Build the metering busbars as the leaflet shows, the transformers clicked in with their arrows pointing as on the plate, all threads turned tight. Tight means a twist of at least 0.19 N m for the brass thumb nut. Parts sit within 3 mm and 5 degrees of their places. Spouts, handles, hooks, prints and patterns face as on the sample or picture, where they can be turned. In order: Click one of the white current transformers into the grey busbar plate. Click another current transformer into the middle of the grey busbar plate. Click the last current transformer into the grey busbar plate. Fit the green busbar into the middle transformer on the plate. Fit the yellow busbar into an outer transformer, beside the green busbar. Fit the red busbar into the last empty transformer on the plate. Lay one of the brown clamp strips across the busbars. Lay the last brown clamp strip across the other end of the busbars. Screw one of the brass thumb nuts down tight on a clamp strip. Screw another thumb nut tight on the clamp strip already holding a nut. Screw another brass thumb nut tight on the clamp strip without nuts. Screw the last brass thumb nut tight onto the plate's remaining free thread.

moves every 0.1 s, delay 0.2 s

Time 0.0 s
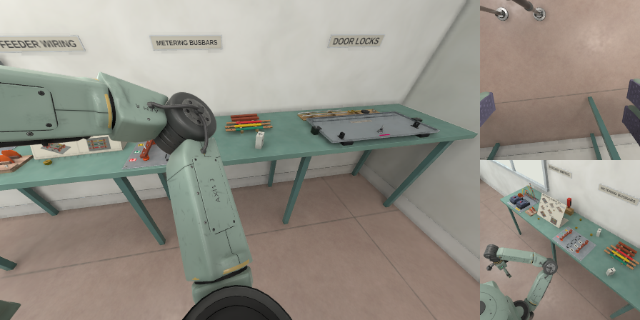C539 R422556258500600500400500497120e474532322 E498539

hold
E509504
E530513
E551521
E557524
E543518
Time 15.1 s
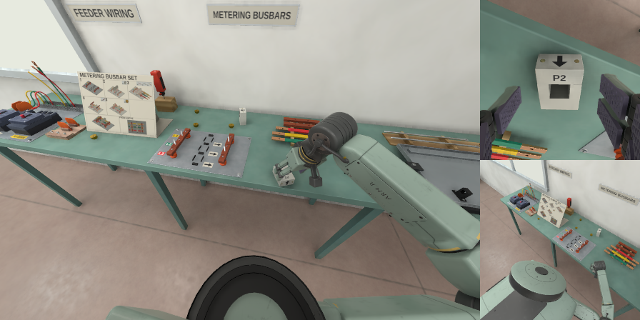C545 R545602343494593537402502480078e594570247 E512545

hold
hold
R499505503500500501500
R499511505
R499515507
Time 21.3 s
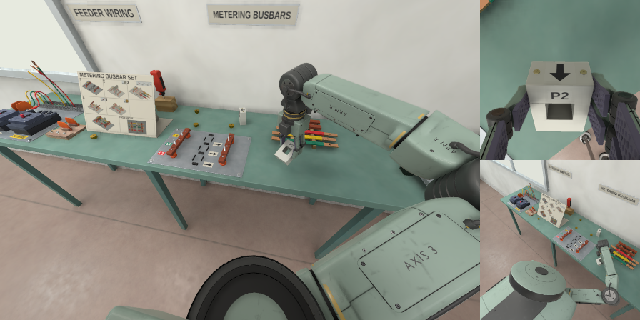C545 R547593365518597514562500422056e582541279 E512545

R502512501524500471500e498499503
R502512502525500470500e492491510
R501510502522500472500e487488519
R500509501519500476500
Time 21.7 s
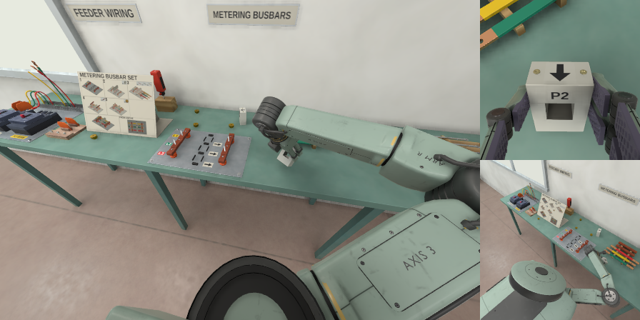C545 R548599366555571544562500421056e582541280 E512545

R500510500515500482500
R500511500511500487500
R500510500506500492500
R499508500
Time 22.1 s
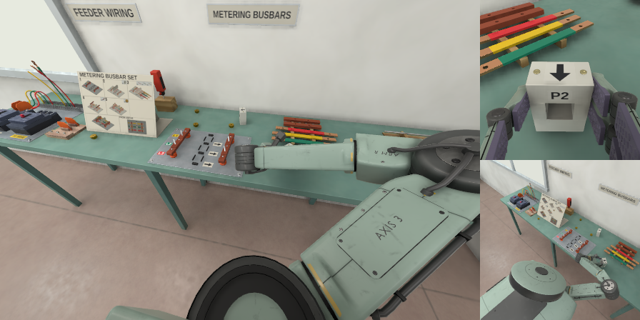C545 R548603366571543556562501422056e577540289 E512545

R500504500
hold
R500500500
hold
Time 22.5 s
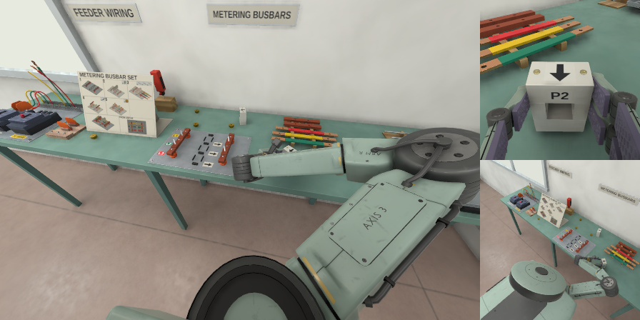C545 R549605366573537558562500422056e576542293 E512545

R500500500
R500502500
R500504500
R500505500
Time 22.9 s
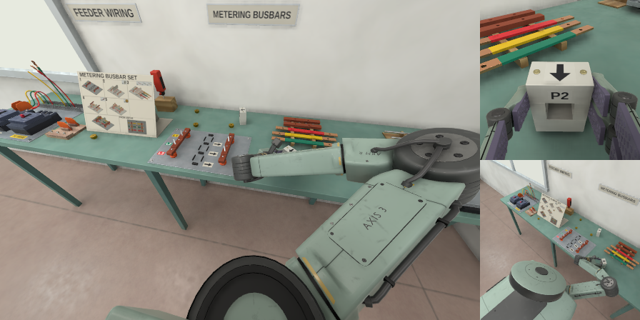C545 R548606366573538558562500422056e576543294 E512545

R500505499
R500505500
R500500500
hold
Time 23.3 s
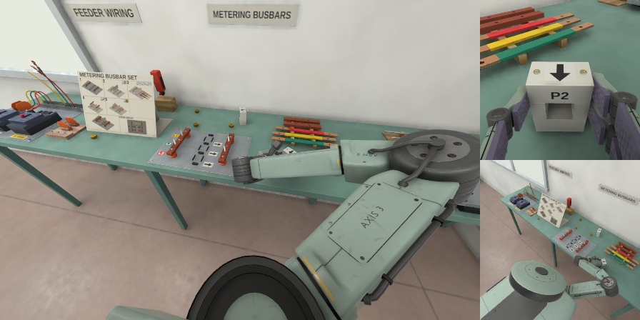C545 R548607366573537558562500422056e576544295 E512545

hold
hold
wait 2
R500500500500500500522
hold
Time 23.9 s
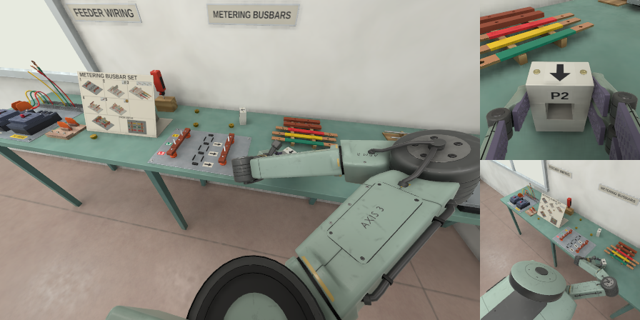C545 R548607366573538558562500422056e576544294 E512545

hold
hold
hold
hold
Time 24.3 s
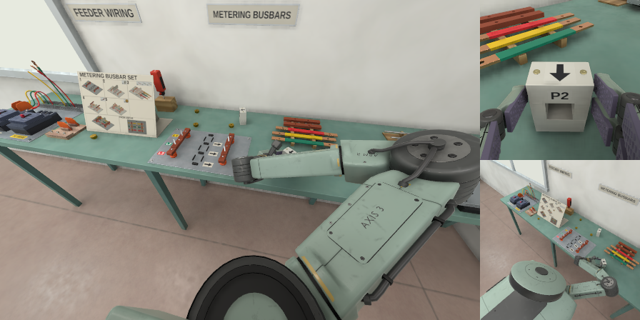C545 R549607366573538558562500422074e576544294 E512545

hold
hold
R498494499496500505500
R497488498491500511500
R499482498484501520500
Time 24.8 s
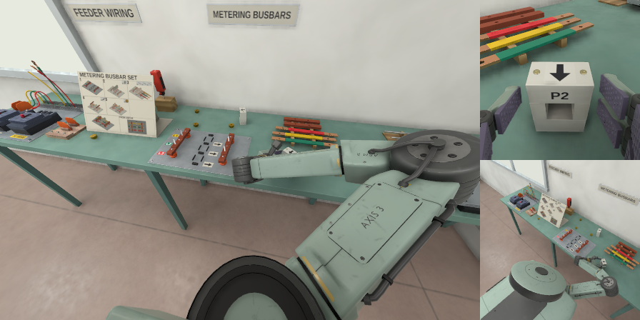C545 R548607366572541557562500422078e576543293 E512545

R502478501477501529500e521506464
R506476504472500535500e519517473
R507476506470499538500e511520491
R506477506472499537500
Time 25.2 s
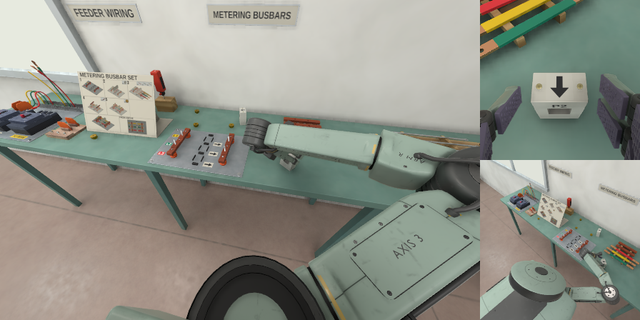C545 R548599366554574541561499421078e581542283 E512545

R504480505476500531500
R503487503483500521500
R502493502490500513500e495500511
R501497501495500506500e497496504
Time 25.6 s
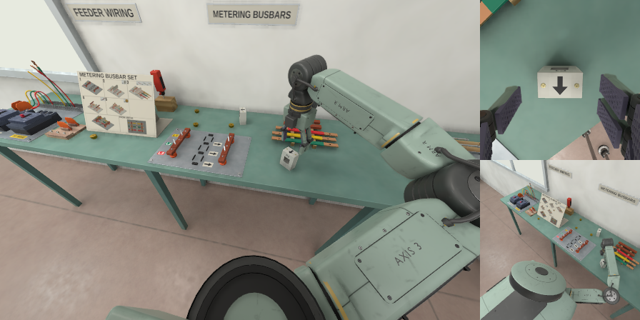C545 R551589368508599506562500421078e583549284 E512545

R500499500
hold
hold
R500499500500495500500
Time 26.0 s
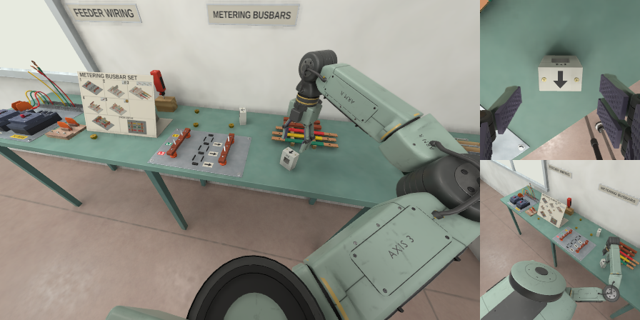C545 R551588369500600500562500421078e582549287 E512545

R500497500500488500500
R500495500500477500500e499497499
R500494500500467500500e498490497
R500492500500458500500e498493499
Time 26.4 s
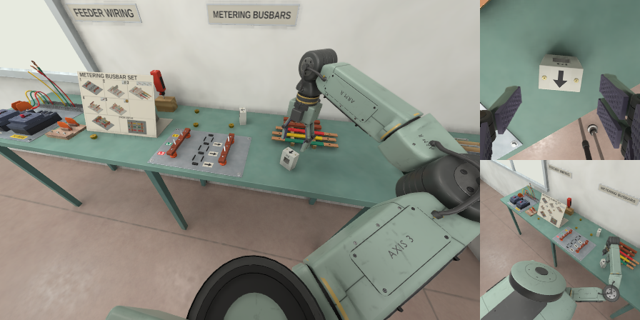C545 R551587369500600500571500430078e582549287 E512545

R500490500500453500500e499501502
R500490500500451500500e498498502
R501490500500452500477e498492498
R500490500500454500500
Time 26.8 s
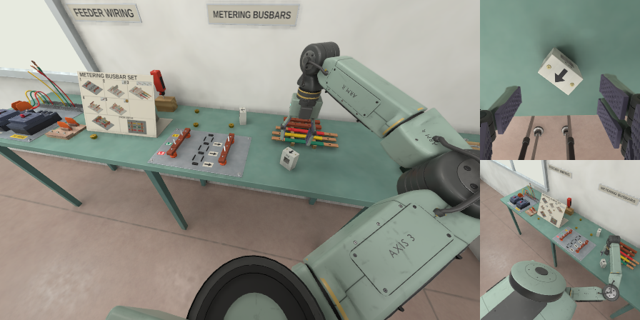C545 R551583369500600500599500486078e581547287 E512545

R500492500500459500500
R500495500500468500500
R500497500500479500500
R499504500500489500500e500497498
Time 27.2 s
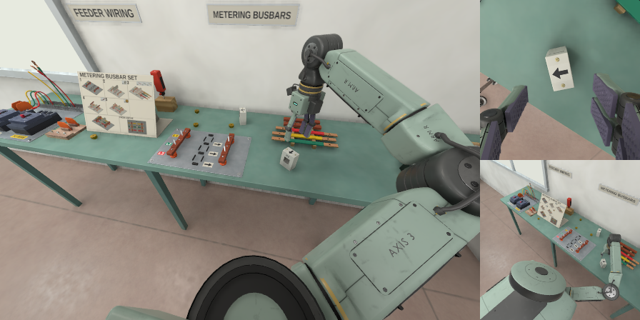C545 R551580369500600500587500548061e580546288 E512545

R500514501500495500500e500493494
R500525500
R500532500
R500528500
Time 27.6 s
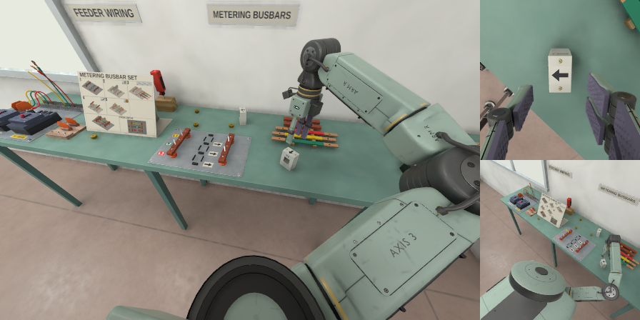C545 R551585369500600500579500561055e581546286 E512545

R500519500
R500509500
hold
hold
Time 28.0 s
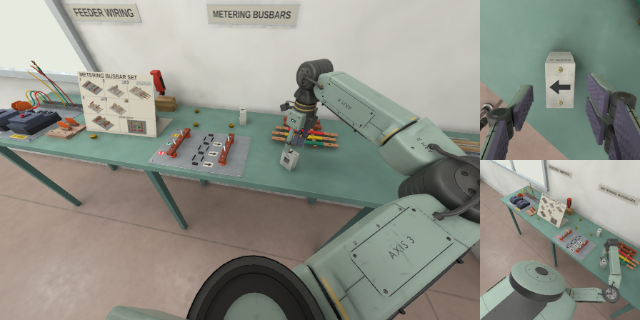C545 R551594369500600500579500561055e583550286 E512545

hold
R500501500
R500503500
R500504499
R500505499
R500505500
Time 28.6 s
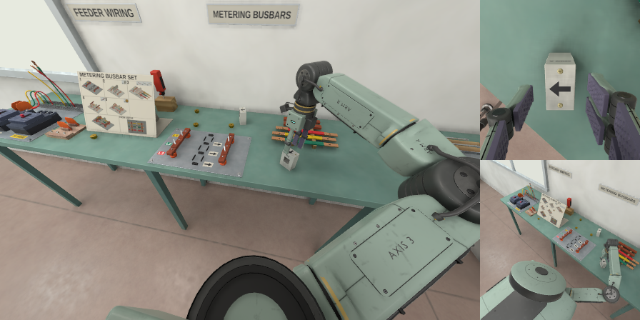C545 R551595369500600500579500561055e583550286 E512545

R501505500
R501505500
R500505500
R500505500
